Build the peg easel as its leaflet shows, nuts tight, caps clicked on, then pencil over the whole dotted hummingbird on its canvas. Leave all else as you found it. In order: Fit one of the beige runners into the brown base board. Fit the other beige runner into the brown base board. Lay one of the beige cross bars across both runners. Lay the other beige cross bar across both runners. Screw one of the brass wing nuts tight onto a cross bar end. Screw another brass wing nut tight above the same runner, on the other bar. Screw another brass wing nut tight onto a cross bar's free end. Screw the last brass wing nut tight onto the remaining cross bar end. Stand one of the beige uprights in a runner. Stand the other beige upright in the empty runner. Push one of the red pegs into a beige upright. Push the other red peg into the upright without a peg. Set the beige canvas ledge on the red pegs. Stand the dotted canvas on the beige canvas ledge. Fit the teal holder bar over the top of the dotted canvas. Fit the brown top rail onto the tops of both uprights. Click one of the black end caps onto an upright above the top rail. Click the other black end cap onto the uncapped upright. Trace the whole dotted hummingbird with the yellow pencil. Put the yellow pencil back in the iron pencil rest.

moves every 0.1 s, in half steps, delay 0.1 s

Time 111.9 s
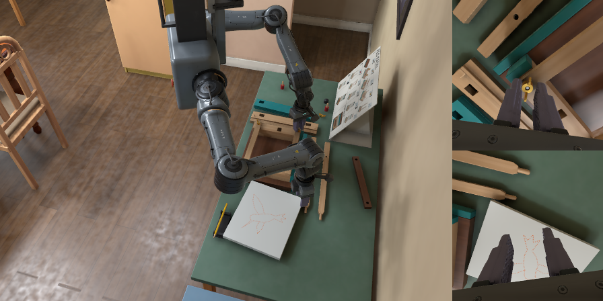C550 R570828468505600504517503401042e502744436 L583842576501600500408501460020e554733633

L500466500
L500476500
L500490500
hold
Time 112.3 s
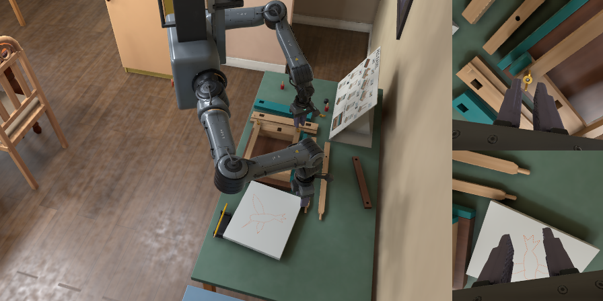C550 R570828468505600504517503401042e502744436 L583835576501600500408501460020e553729634

hold
hold
B500501496
B500504485
B501508469
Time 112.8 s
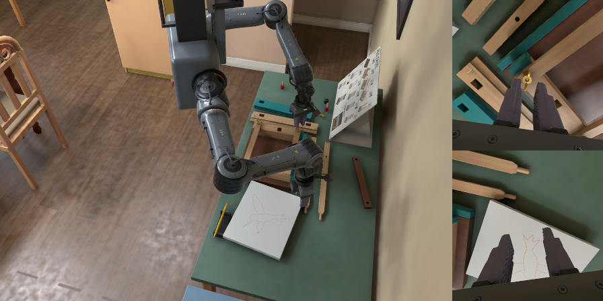C550 R569828468505600504516503401042e502744436 L583835576501600500408501461020e553729634

B502512455
B502515444
B502518436
B503519431
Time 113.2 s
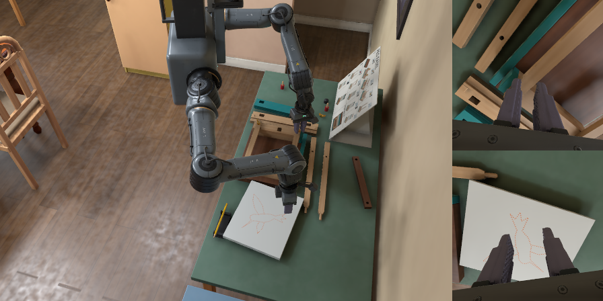C550 R552828460505600503501503400042e483744438 L581835565501600500403501475020e560729628

B503519428
B503518431
B503517437
B502515445
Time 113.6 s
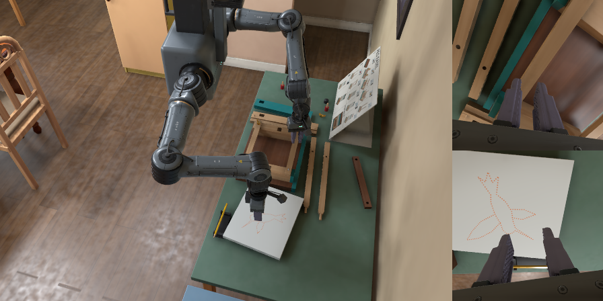C550 R525828453506600502480503402042e453744447 L575835550501600500400501496020e568729616

B501511457
B501507471
B501504486
B500502492
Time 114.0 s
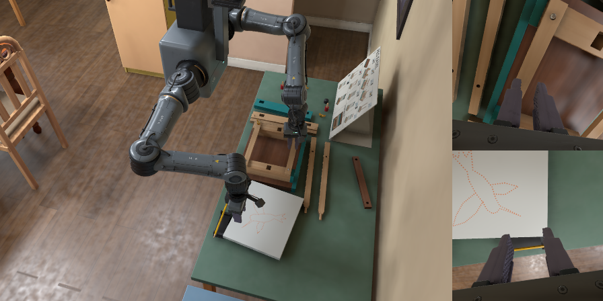C550 R509828452506600501469503405042e435744455 L571835542501600500400501508020e572729607

B498504484
B496508469
B495512454
B495515442
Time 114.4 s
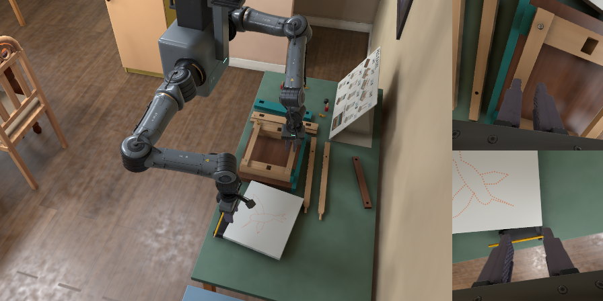C550 R500828452506600501462503407042e428744460 L567835538501600500401501514020e573729604

B494517434
B494519430
B494519430
B494518433
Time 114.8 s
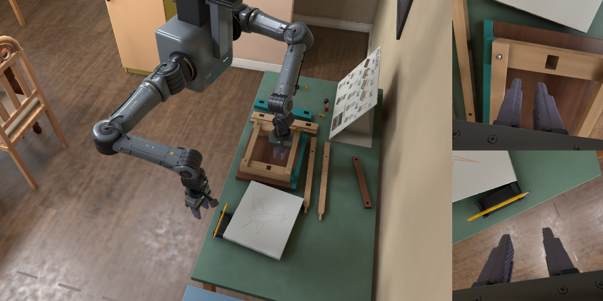C550 R470828458506600499444503417042e402744479 L553835528501600500406501534020e572729592

B494516438
B495514447
B496510459
B498506474
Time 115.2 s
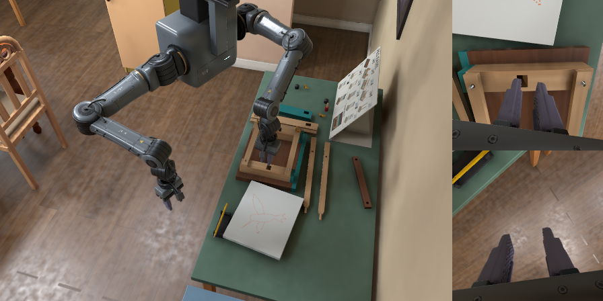C550 R445828468506600498430503428042e381744502 L540835522501600500413501550020e570729581

B499503489
hold
hold
hold
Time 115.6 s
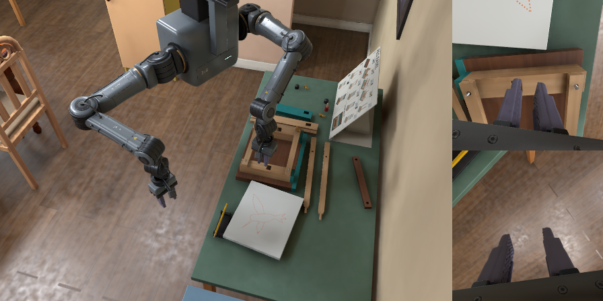C550 R441828470506600498428503430042e376744508 L538835521501600500415501553020e569729578

hold
hold
hold
L518496522494502503500
L537492545490502507500
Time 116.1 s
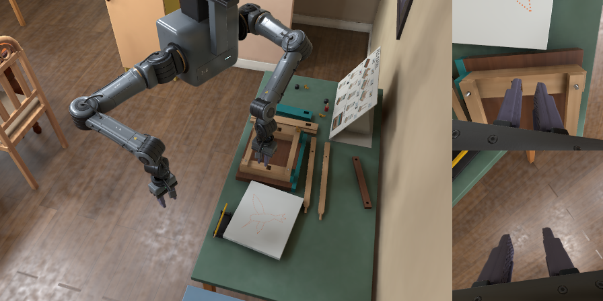C550 R441828470506600498428503430042e377744508 L537835521501600500415501553020e569729578

L556490563486502509500
L561492573485502510532
L561494579483500512500
L561496579485500510500
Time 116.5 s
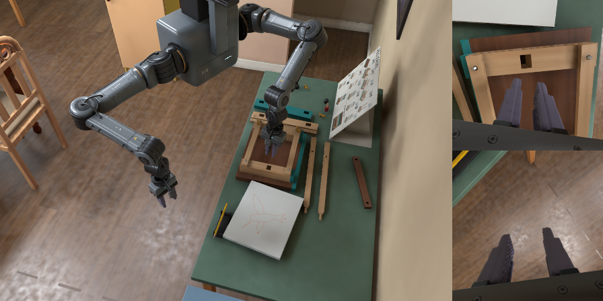C550 R441828470506600498428503430042e377744508 L548833533494599490416501554020e588726593

L562498577486500509500e572496613
L562500577486500509500e561498620
L562500577488500510500e559518637
L562502577488500510500e549538644
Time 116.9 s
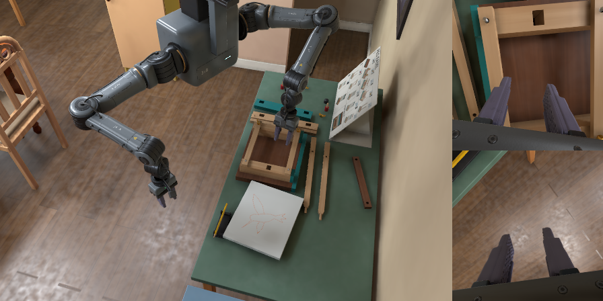C550 R441828470506600498428503430042e377744508 L562833551487597478416501554052e604725619

L562504577486500509500e535544653
L562506577486500509500e517544649
L564508578488500508500
L565510577488500508500e488532636
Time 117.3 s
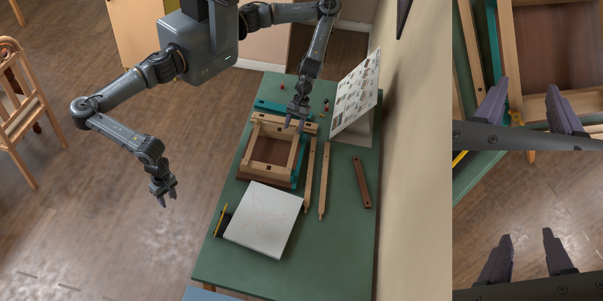C550 R441828470506600498428503430042e377744508 L575833568480593469416501554052e612734652

L564512576488500510500e478536630
L562514577488500510500
L562514577488500508500
L564516576488500508500
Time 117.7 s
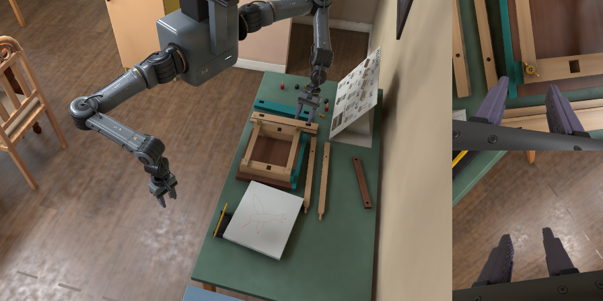C550 R441828470506600498428503430042e377745508 L589836585474588460416500554052e607741680

L564518576486500509500
L562522577486500509500
L561524576488500508500
L561526573488500508500
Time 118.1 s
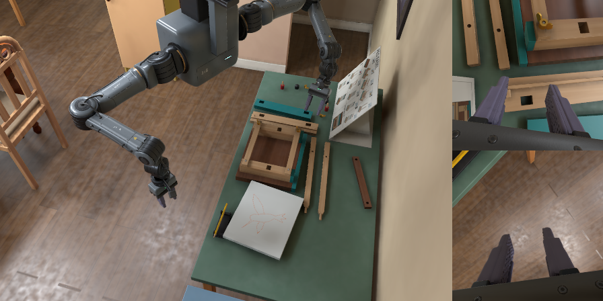C550 R441828470506600498428503430042e377744508 L603840602469581451416500554052e599745697

L561530573486500509500
L559534574486500509500
L558538570486500509500
L555542565485500510500
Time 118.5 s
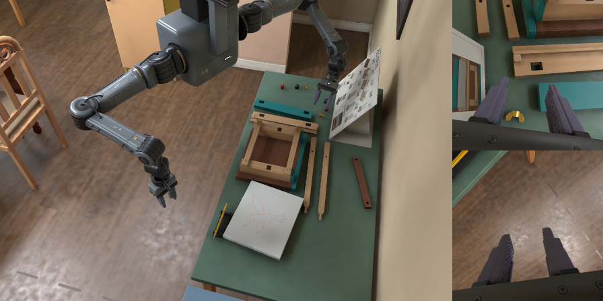C550 R441828470506600498428503430042e377744508 L616846618463574443416500554052e597746701

L546540556486500509500
L534532545490500507500
L518520525
hold
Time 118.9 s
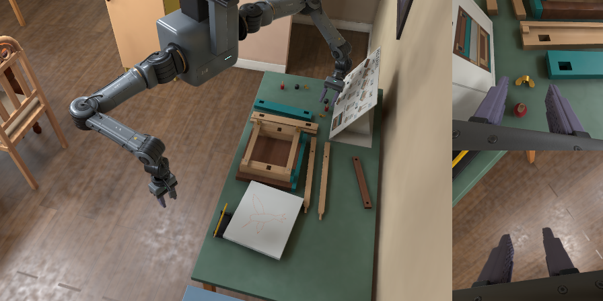C550 R441828470506600498428503430042e377744508 L626854631458565436416500555052e600750695

hold
hold
L497506494
L492514485
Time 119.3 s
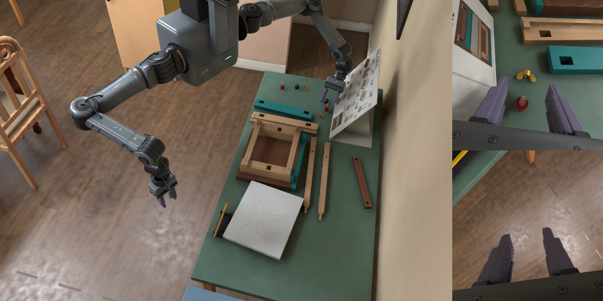C550 R441828470506600498428503430042e377744508 L627855632458565436416500554052e600750694

L483526471499500499500
L479536464
L478534465
L482528472500498500500
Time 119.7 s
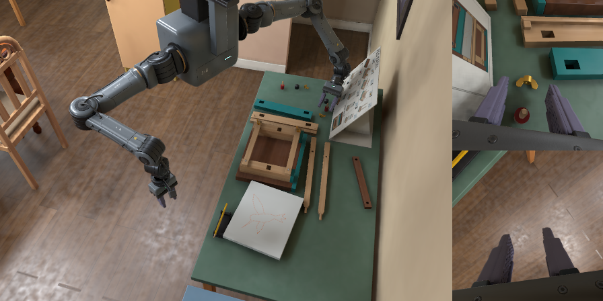C550 R441828470506600498428503430042e377744508 L624861626458564436416500554052e602753691

L488518481
L494510489
L497504494
hold
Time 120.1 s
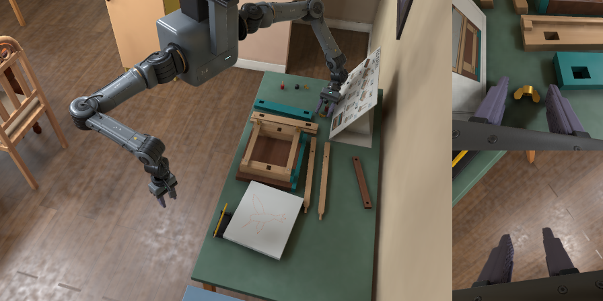C550 R441828470506600498428503430042e377744508 L621865622459564435416500554052e603756689

hold
L500500500500500500460
L500500500500500500460
L500500500500500500460
hold
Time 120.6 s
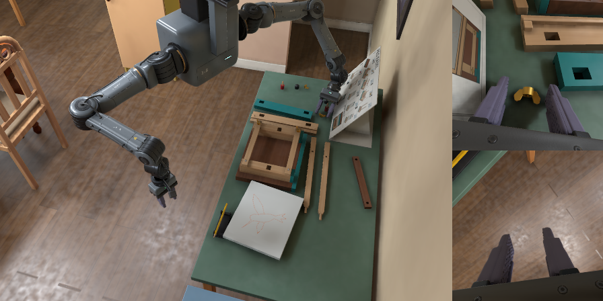C550 R441828470506600498428503430042e377744508 L621865621459564435416500554046e603756689

L500500500500500500461
hold
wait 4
L499490501
L499476501
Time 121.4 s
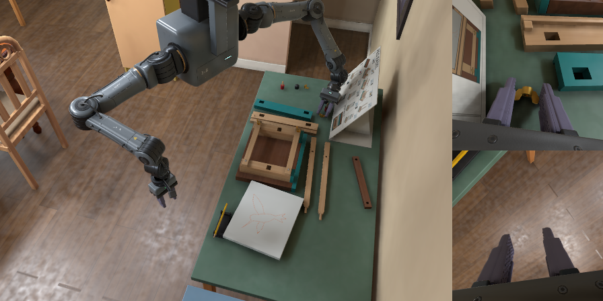C550 R441828470506600498428503430042e377744508 L621865621459564435416500554034e603756689

L500460500502496504500
L500450497507490510500
L498450493515478519500
L495454487519466529500
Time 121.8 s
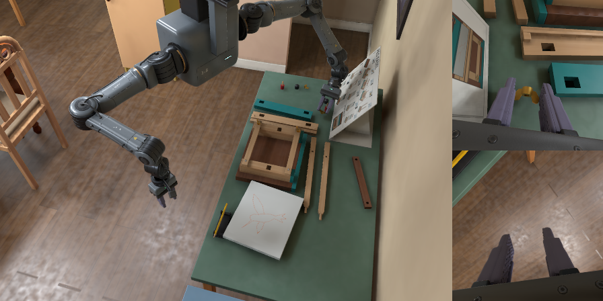C550 R441828470506600498428503430042e377744508 L621858621460565435414496550034e601751693

L491456481524460533500
L486456474525460534500
L480456465524460536500
L477458460524458536500
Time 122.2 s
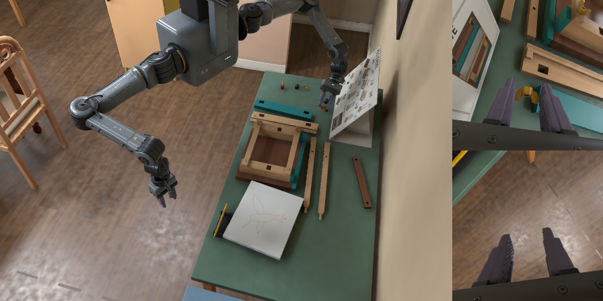C550 R441828470506600498428503430042e377744508 L619848617462567436408469522034e597748699

L476460453524458536500
L473460447522458535500
L468460440521456536500
L465460438521456536500
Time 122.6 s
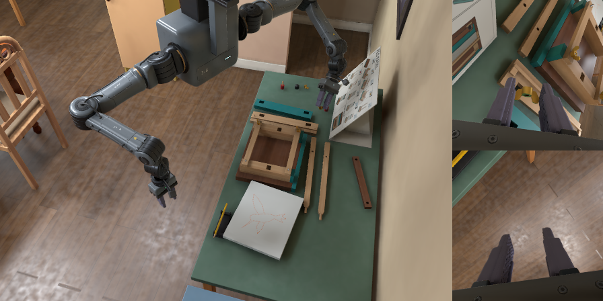C550 R441828470506600498428503430042e377744508 L613839607465568436418444485034e596747701

L464462433521456536500
L462464429521456536500
L459466426521456536500
L458468425521456536500
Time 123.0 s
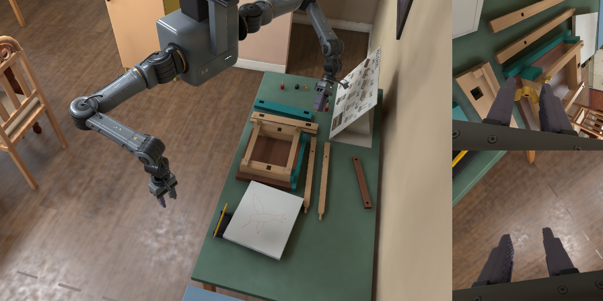C550 R441828470506600498428503430042e377744508 L605830593468570436447431452034e598746699

L458472422521454536500
L456474421520454535500
L456476421520454535500e529496442
L456480421520454535500e530494432
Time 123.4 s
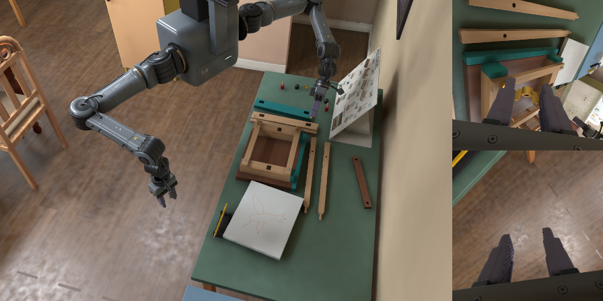C550 R441828470506600498428503430042e377744508 L596824575471571436486431429034e603747690

L458482419517454535500
L456486421517454535500
L456490424518454536500
L459494424517454535500
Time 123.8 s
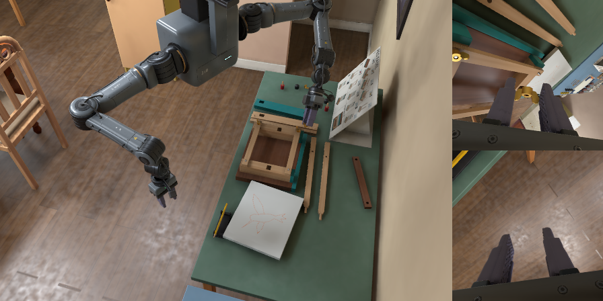C550 R441828470506600498428503430042e377745508 L586820558474573437529443423034e609747674

L461500428517452535500
L462504432517452535500
L465508435515452533500e503510421
L467514439515452533500
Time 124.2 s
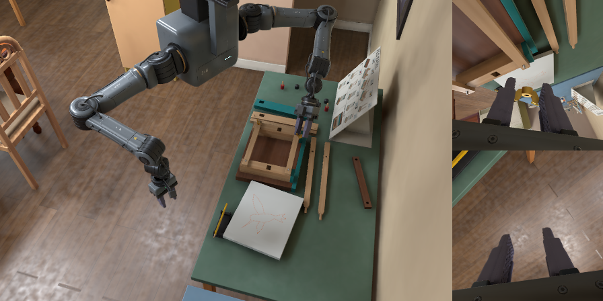C550 R441828470506600498428503430042e377745508 L577820542477575437568466435034e612750656

L467518442514452535500
L470528444513454534500
L471546446511466524500
L473560450506478514500
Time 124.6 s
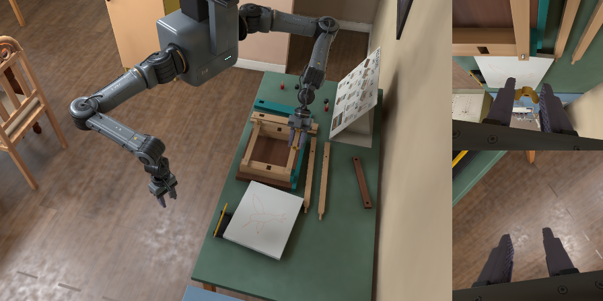C550 R441828470506600498428503430042e377745508 L570824529480576438592492462034e611754640

L479568464502488507500e481538455
L488566481
L496540493
L499514499
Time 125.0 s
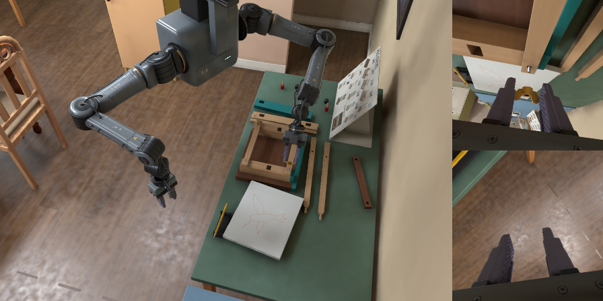C550 R441828470506600498428503430042e377744508 L566836520482576438596500471034e607763629

L503500500
hold
hold
hold
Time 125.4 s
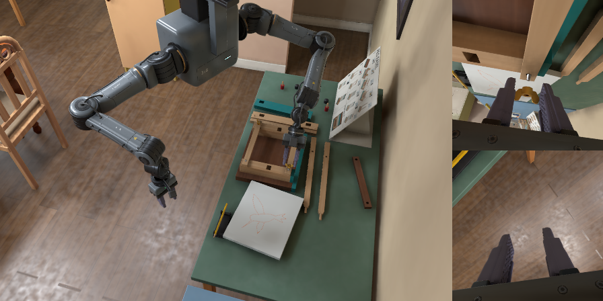C550 R441828470506600498428503430042e377744508 L565840520482576438596500471034e607764629

L500502500
L500508500501500501500
L500514500
L500516500500500503500
L500514500
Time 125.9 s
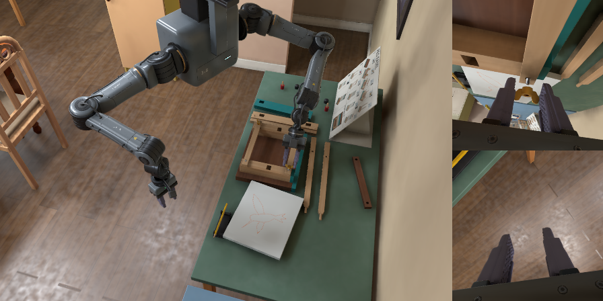C550 R441828470506600498428503430042e377744508 L566842520481577439596501471034e606765629

L499512501
L499508501
L500506500
hold
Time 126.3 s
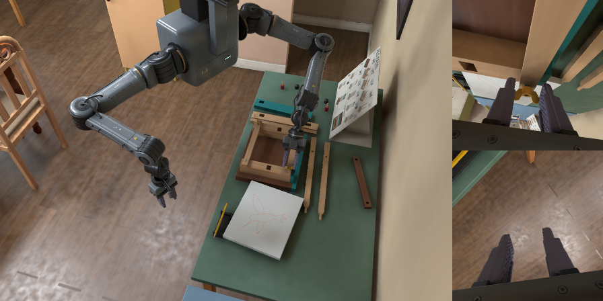C550 R441828470506600498428503430042e377744508 L565844520480576438596501471034e606766629

hold
L500500500500500500512
hold
hold
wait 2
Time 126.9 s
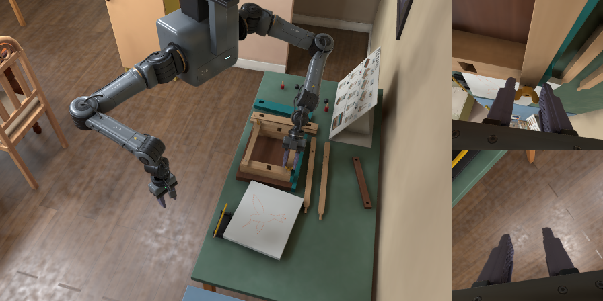C550 R441828470506600498428503430042e377744508 L565844520480576438596501471041e606766629

hold
L500500500501500499500
L500500497504500498500
L498498496510500498500
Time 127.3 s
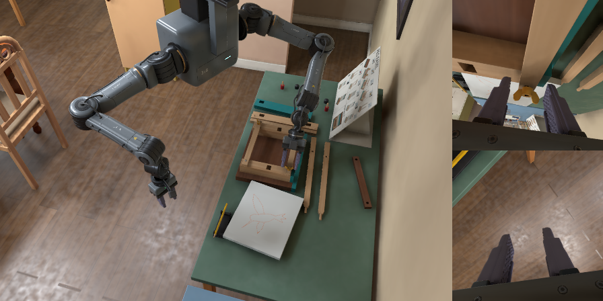C550 R441828470506600498428503430042e377744508 L565844520481577439596501471046e606766629

L497498492518500495500
L495498490525502491500
L497498489529502489500
L498498490532500489500
